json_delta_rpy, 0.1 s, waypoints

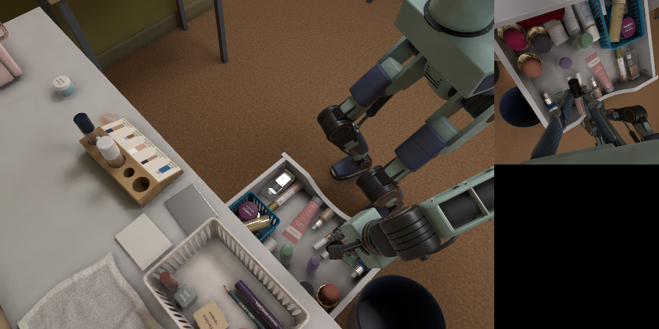R 445 301 125, 5 -28 -96, 20 -94 29, 20. Base. Camera 717 458 921, -17 -47 -86, -92 39 -3

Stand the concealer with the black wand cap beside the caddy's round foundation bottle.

{"arm": {"position": {"x": 22.0, "y": -24.8, "z": 59.6}, "rotation": {"roll": 5.6, "pitch": -12.1, "yaw": 0.4}, "grip": 0.09}, "base": {"forward": 0.0, "left": 0.3, "turn_left": 0.0}}
